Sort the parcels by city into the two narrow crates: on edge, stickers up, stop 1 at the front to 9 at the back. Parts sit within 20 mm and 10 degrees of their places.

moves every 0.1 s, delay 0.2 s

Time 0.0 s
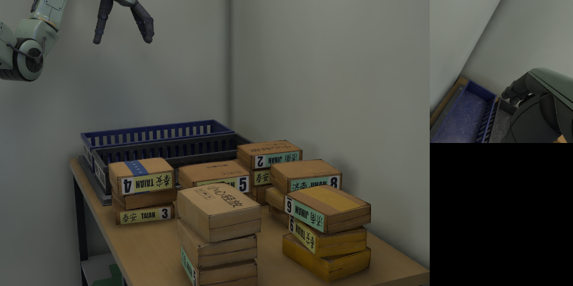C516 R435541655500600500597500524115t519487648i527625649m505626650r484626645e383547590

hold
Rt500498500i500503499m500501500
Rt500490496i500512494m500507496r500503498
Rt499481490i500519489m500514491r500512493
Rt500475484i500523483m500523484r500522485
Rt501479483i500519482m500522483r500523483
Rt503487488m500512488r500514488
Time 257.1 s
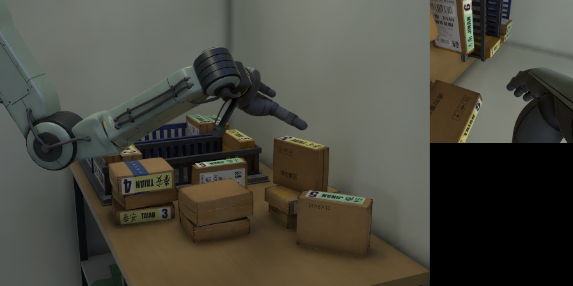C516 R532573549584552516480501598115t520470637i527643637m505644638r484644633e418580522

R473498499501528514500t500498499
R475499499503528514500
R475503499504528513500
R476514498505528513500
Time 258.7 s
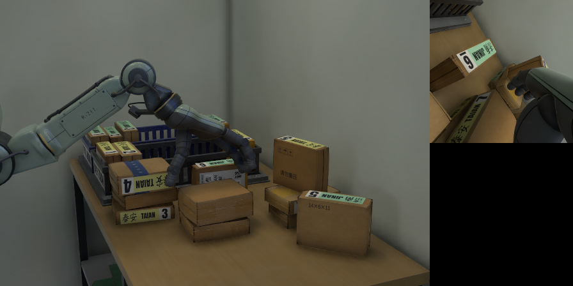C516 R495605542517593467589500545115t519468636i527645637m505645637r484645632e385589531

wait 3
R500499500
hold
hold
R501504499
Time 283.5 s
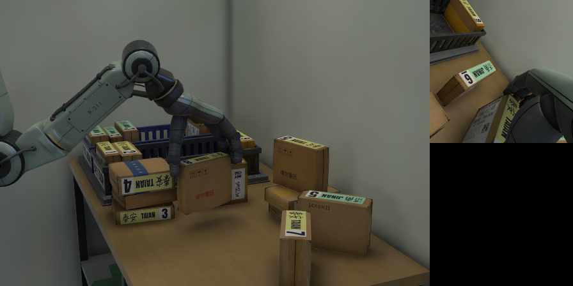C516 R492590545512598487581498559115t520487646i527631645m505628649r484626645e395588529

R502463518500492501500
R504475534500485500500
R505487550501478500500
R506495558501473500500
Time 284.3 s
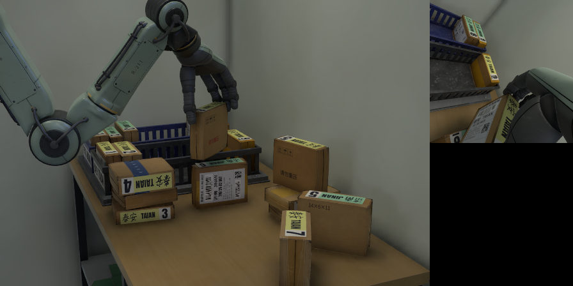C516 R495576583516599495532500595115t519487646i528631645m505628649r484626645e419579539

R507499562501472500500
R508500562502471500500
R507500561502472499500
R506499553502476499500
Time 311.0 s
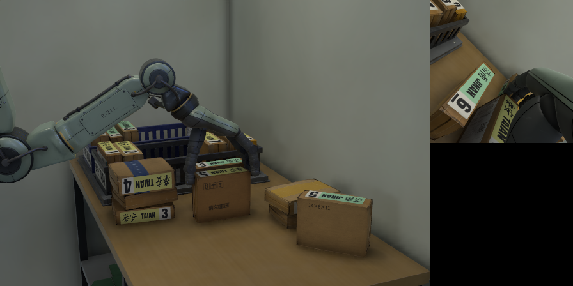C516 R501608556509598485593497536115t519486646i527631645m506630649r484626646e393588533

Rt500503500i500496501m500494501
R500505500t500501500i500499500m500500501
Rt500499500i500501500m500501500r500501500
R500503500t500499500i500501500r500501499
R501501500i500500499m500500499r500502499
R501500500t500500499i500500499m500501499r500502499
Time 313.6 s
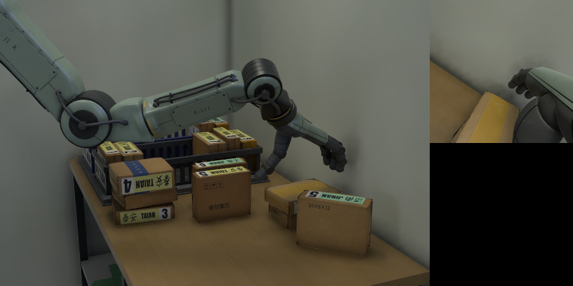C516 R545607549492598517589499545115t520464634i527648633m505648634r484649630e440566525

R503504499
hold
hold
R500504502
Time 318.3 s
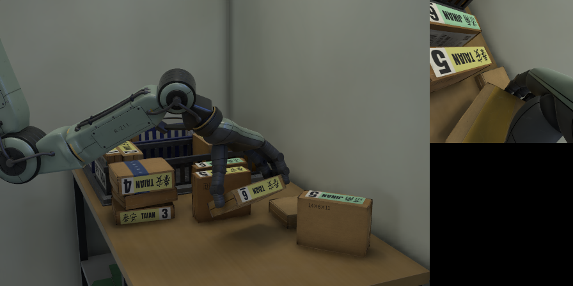C516 R511608524531591471572497569115t520480643i527635643m505633646r484632642e392588527

R473504469484490484500
R479504473486491485500
R485503476488493486500
R488503477489494487500
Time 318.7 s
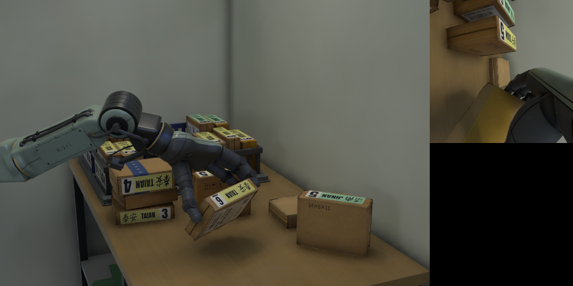C516 R499609510558570459560498580115t520479643i528635643m506633646r484632642e370590530

R489503477490494487500
R491502478491493487500
R494503478491493488500
R495503477491494488500
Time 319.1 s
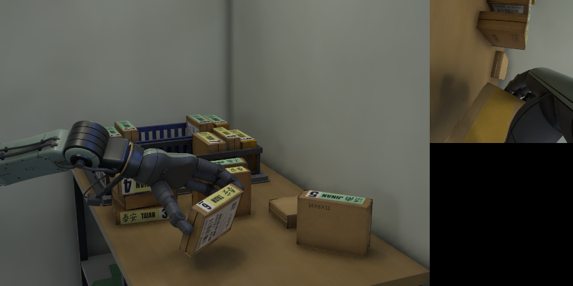C516 R494609498577547458549498587115t520479643i528635643m506633646r484632642e363589535

R496507478492494487500
R498512479493494487500
R499514483494496490500
R500513491497498495500
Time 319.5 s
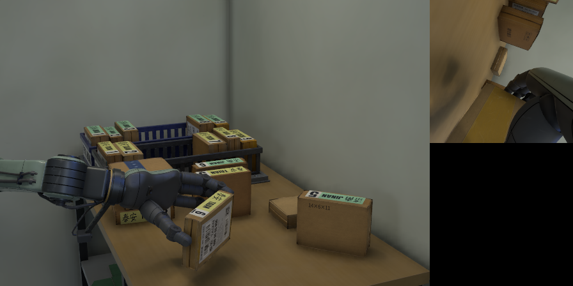C516 R493611490588529461541499591115t520479643i528635643m506633646r484632642e365589536

R500509498t496507501r500495502
R500504500
hold
hold
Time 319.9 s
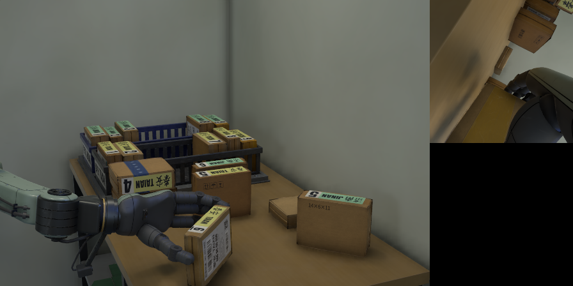C516 R494615486591521463538500593115t520480643i528635643m506633646r484632642e367590535

Rr500494502
R500501500
R500504500499500501500
R500507500498501502500
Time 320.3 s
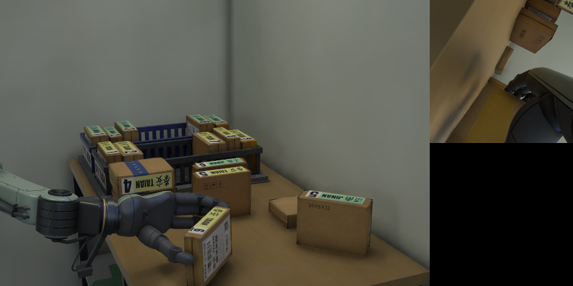C516 R494616486590521463538500592115t520480643i528635643m506633646r484632642e367590535

R500508500
R499506500499500501500t497503501i500497501m500497501r500497501
R500502499t500501500i500500501m500500501r500500501
R500499499t500499500i500501500m500501500r500501500
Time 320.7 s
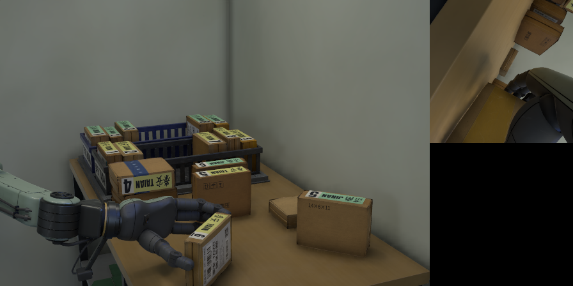C516 R494619486590522462539503592115t519480643i528635643m506633646r484632642e367589535

R500498500t500499499i500500499m500500499r500500499
R500498501t498499499i500500499m500500498r500500499
R500498501i500501499m500501499r500501499
Rt500496497i500505496m500505496r500504497
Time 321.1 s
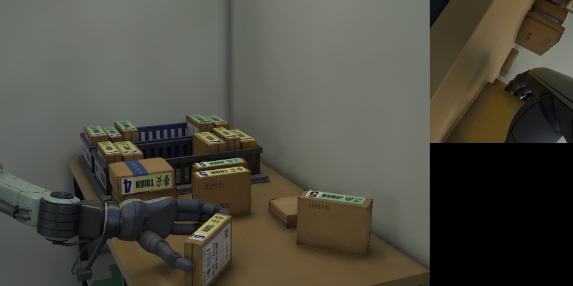C516 R494618486590522462539503592115t520477642i528637642m506635645r484634641e367590535

R500499500t500490494i500509492m500507493r500512490
Rt500486491i500511490m500510491r500509492
Rt500490493i500507494m500510493r500508494
Rt500497497i500503499r500506496
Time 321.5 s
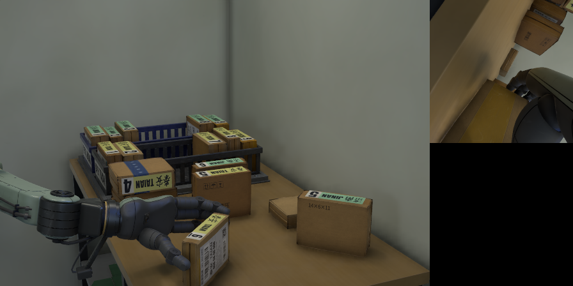C516 R494618486590522462539503592115t520467636i528646634m505642638r484643634e367589535

R499499500501500503500t500501500m500503498
R499497501504501507500
R499493501506501511500
R498491501508500515500
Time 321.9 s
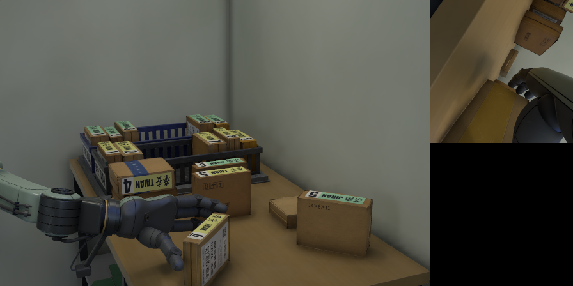C516 R493617486588528462539503592115t520463633i528649633m505649634r484649630e367590535

R498490501509500518500
R499490500510501520500
R501489499511501522500
R503488498512501524500
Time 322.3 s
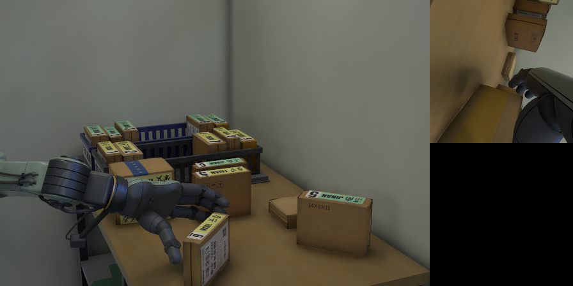C516 R492614487575558467539501592115t520463633i528649633m505649634r484649630e372590530

R506490497513501526500
R508491496514501528500
R509494495515501529500
R508497496515500528500
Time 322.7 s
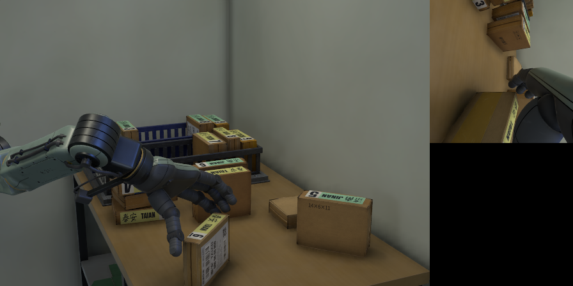C516 R493611486549584478540501592115t519463633i528649633m505649634r484649630e391588517

R506498497512500521500
R504498498507500513500
R501499500503500507500
hold
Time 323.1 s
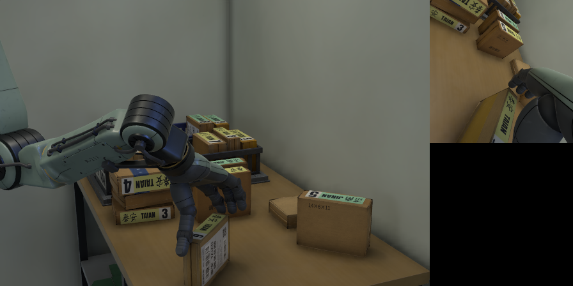C516 R494611485518598493541499591115t519463633i528649633m505649634r484649630e408581505

hold
hold
hold
hold
R500500501
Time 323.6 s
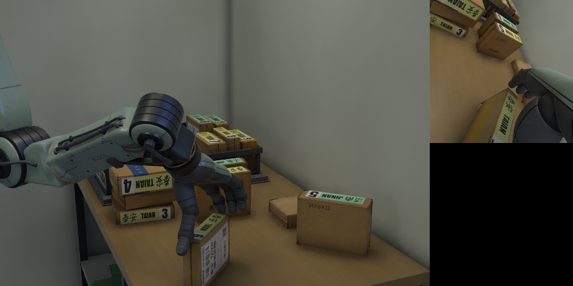C516 R494611485516598493541499591115t519463633i528649633m505649634r484649630e409580505

R499500502501499500500
R498501503
R499501502500499500500
hold
hold
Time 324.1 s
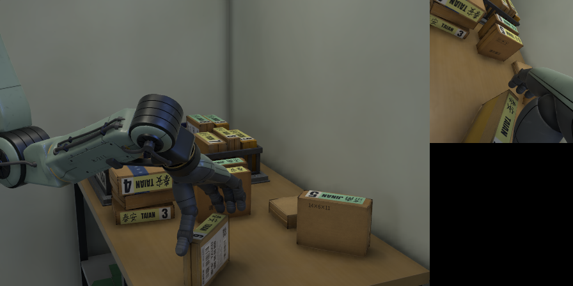C516 R494611486516598494539499592115t519463633i528649633m505649634r484649630e409581505

Rt500501502i500496503m500498502r500497502
Rt500505504i500493505m500495504r500494505
Ri500493505m500495504
Ri500494504m500495504r500495504
Rt500502501i500495504m500495504r500494504
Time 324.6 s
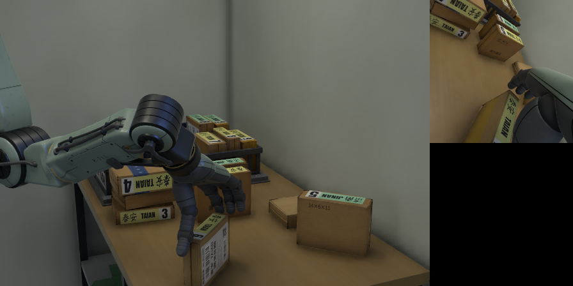C516 R494611486516598494539499592115t519466635i528644637m505646636r484645633e409581505

Ri500496504m500495504r500494504
Rt500501500i500496503m500495503r500495504
Rt500503502i500500499m500495504r500495503
Rt500505503m500495504r500495503
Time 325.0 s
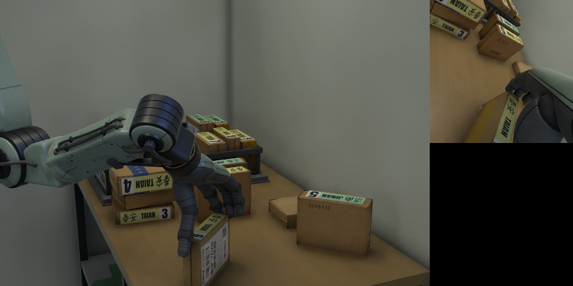C516 R494611486516598494539499592115t520470637i528639642m505639641r484638638e409581505

Rt500505503m500496503r500495503
Rt500505503m500494503r500496503
Rt500505503i500501500m500499500r500496503
Rt500504501i500499501m500498500r499500500
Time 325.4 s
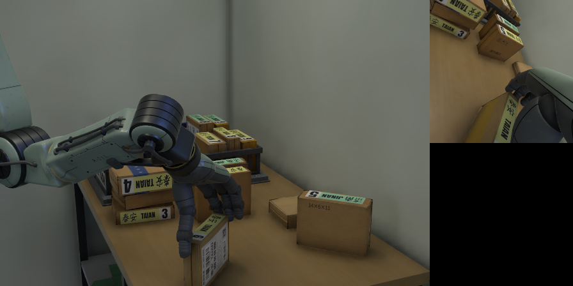C516 R494611486516598494539499592115t519475640i528639640m506634646r484632642e409581505

Rt500509503i499495502m500497500r500501499
R500500501t500512504i499492503m500493502
Rm500493501
Rt500512504i500494503m500491503r500499501
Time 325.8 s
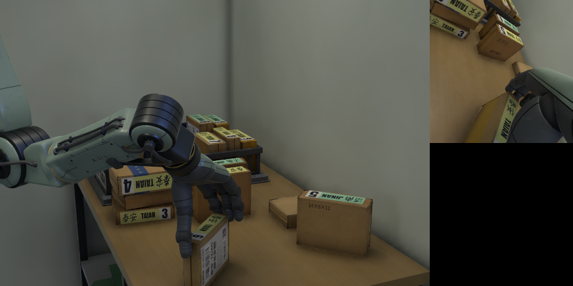C516 R494611486516598494539499592115t520478642i527637641m505635645r484631643e409581505

Rm500491502r500498501
hold
R500500499m500491502
R500495500e499495500
R500487500e499487500
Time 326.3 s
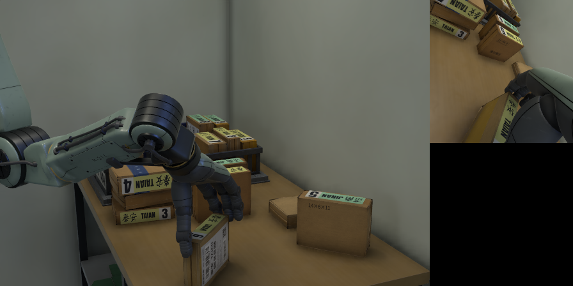C516 R494611486516598494539499592115t520480643i527635642m505634646r484630643e409581505

R500479500t498510502i500494502e500481500
R500475500e501479499
R500475500e501479499
R500478500e500480500
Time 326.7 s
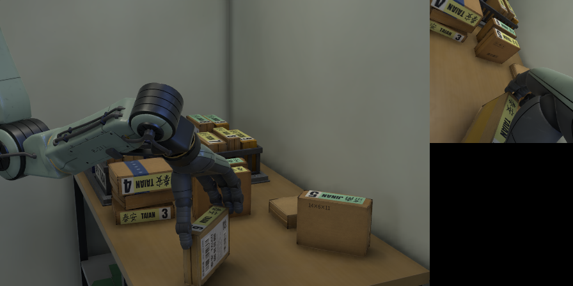C516 R494604486516598494539499592115t521481643i527636642m505634646r484630643e409573505

R500485500t497508502i500492503m501489502e498481501
R499493500e498487501
hold
hold
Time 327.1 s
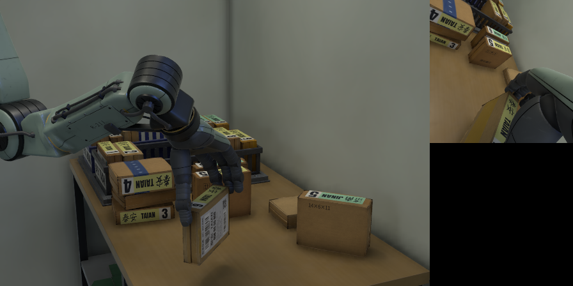C516 R493596486516598494539499592115t520481644i527636642m506634646r484630643e409565505

hold
hold
R506493509500499500500t497507502i500493503m500489502
R514484520500497500500
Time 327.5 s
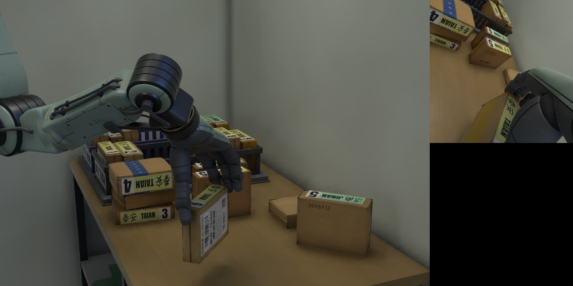C516 R493596486516598494539499592115t520481643i527635642m506634646r484630643e409566505

R523472536500495500500
R530463550500493500500
R532460557500492499500
R530463560501491499500
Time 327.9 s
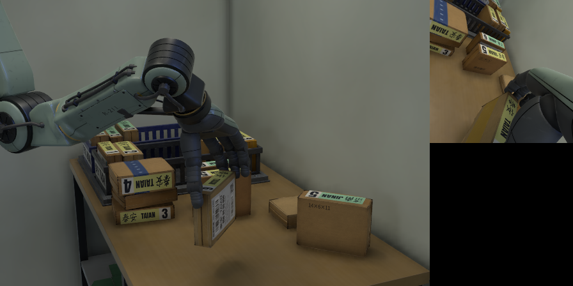C516 R501587498517598495534499594115t519480643i528635643m506634646r484630643e417563508

R525474559501491500500
R521486558501492500500
R517495557501492500500t499508502
R513498557501491500500
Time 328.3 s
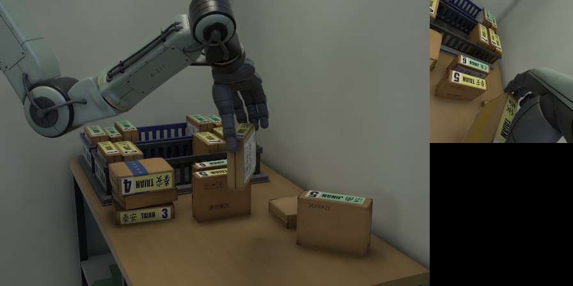C516 R514573528517598497520499598115t518480643i528635643m506634646r484630643e429557516

R508500555501491499500
R504500554501491499500
R499500553501491499500
R496499552501492500500
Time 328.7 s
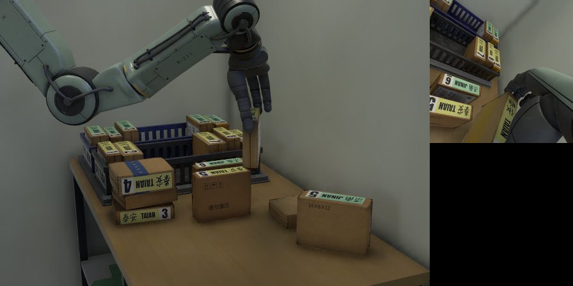C516 R517573553517598500506499600115t519480643i528635643m506634646r484630643e434555526

R491499551500492500500t500507501
R487499550500491499500
R482500548501491499500
R478500547501491500500
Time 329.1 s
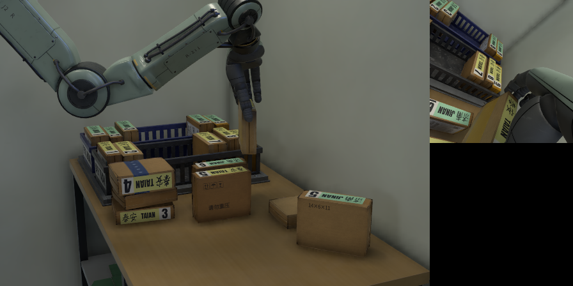C516 R513573576518598502493500600115t520481643i528635643m506634646r484630643e434555536

R474500546501492500500
R470499546501492500500
R465499545500491500500
R461500543500491500500
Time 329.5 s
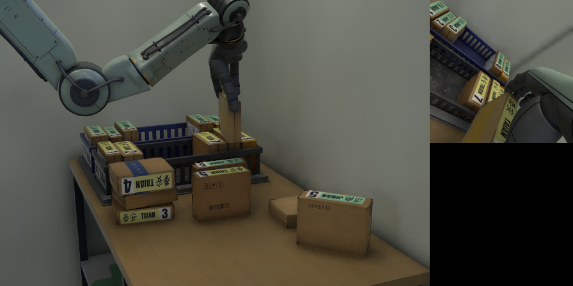C516 R501573597518598505480499598115t520481643i528635643m506634646r484630643e430557545

R458505541501492501500
R460509537501492501500
R469511526501494501500
R480509516501497500500
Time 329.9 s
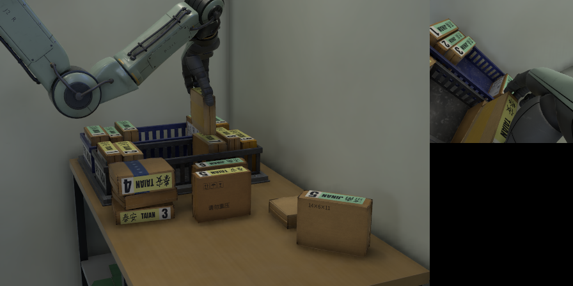C516 R485575613517598506469499595115t520481643i528635643m506634646r484630643e421560552

R490505507
hold
R500500499500499501500
hold
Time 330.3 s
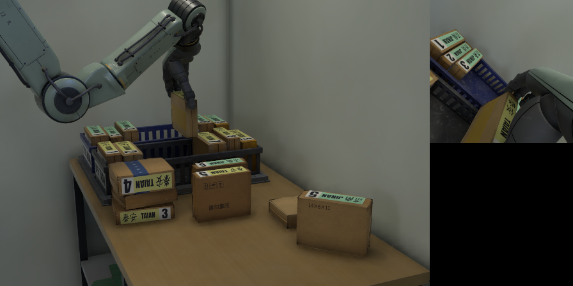C516 R477578619517598507465499594115t520481643i528635643m506634646r484630643e417562552

hold
R500507500
R499514500500499499500
R499522500t498507502i500492503m500488503
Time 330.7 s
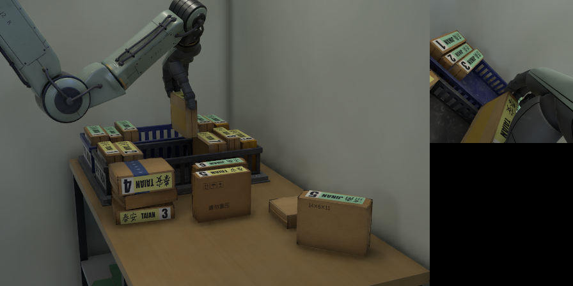C516 R478578619516598507464499593115t520481643i528635643m506634646r484630643e417562552

R500527500
R500531499
R500532499
R499531501
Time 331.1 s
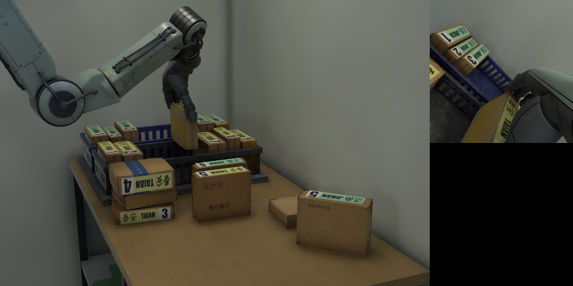C516 R477591619517598507463499593115t520480643i528635643m506633647r484630643e413565550

R499531501
R500526501
R502520502
R505512502
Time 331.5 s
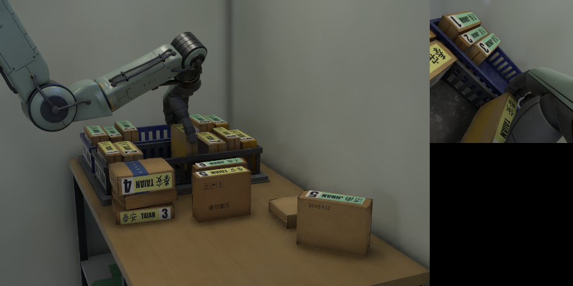C516 R477605619517598507463499593115t520480643i528635643m506633647r484630643e410566549

R507504503
R509501503
R511501504
R510501503500500500500
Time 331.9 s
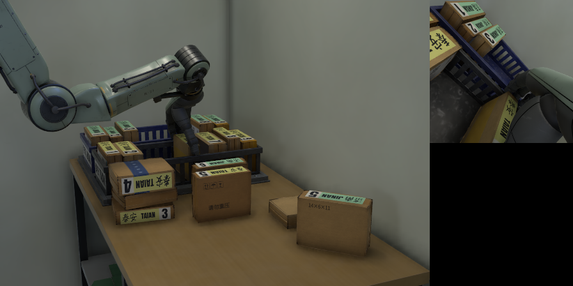C516 R480608621517598508463499593115t520480643i528635643m506633647r484630643e412565550

R508501502
R506502501
R504502499m500489502r500498501
R503503498
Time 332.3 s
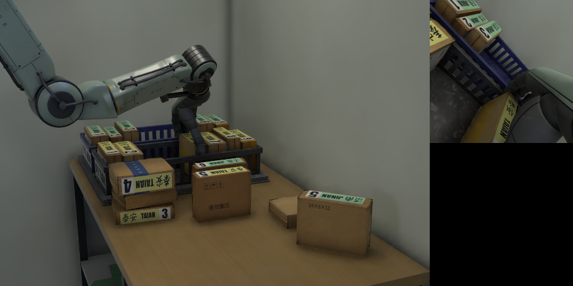C516 R483608622516598508463498593115t521480643i528635643m506633647r484630643e415563551

R503504497
Rt496507502r500497501
hold
hold
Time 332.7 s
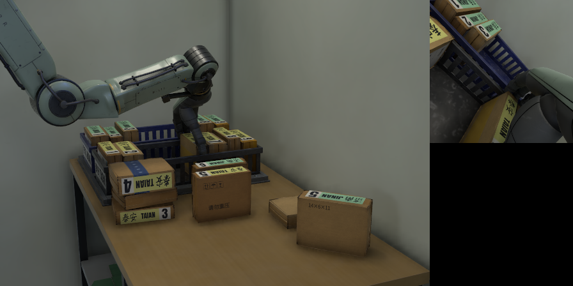C516 R484608622517598509463498593115t521481643i528635643m506634647r484630644e415563551

Rt498504501i500496502m500494501r500498500
R502503498t500501500i500501500m500500501r500501500
R502502498t500500499m500501500
R502501499t500499499i500500499m500500499r500501500
Rt500499499m500500499r500500499
R501500499t499498499i500500499m500500499r500501499
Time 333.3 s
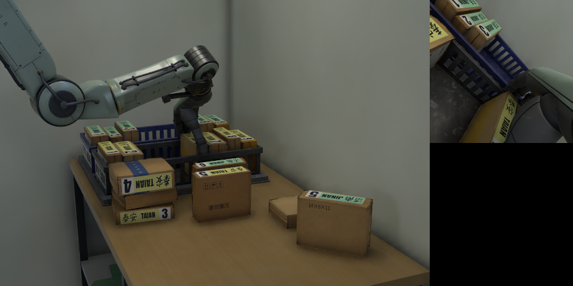C516 R484608621517598508463498593115t522479642i528638642m507636646r484632643e415563551

R501499499t499495497i499504496m499504496r500504497
Rt498490494i499509492m499506493r500513490
Rt500491495i499508494m499508492r500511491
Rt498495497i500504498m499505496
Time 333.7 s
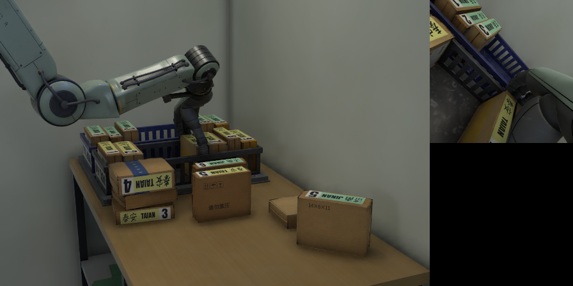C516 R485608621517598508463499593115t521473639i528644635m506641640r484640636e416563551

R499499500t499497499i500499502m500502499r500502499
R500493500
R500486499500501500500i500497502m500499500
R502478493500505500500
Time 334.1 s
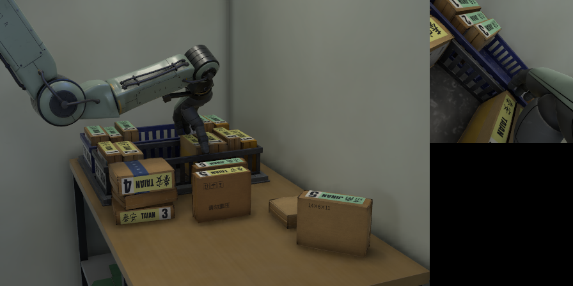C516 R485605621517598508463499593115t520469637i527645636m506644638r484644633e416563551

R503475484500511500500
R506481472500519500500
R508491463500526500500
R509497458500530501500
